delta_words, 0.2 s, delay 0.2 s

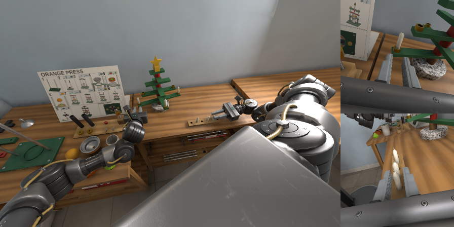R 270 536 435, -97 20 -17, -17 1 99, 23. L -186 482 438, -16 31 94, 99 0 17, 20. Camera 591, 0 76 64, 100 0 0

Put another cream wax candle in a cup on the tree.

R down 16 near 3 tipaway 0 close 16 L up 1 near 1 tipaway 0
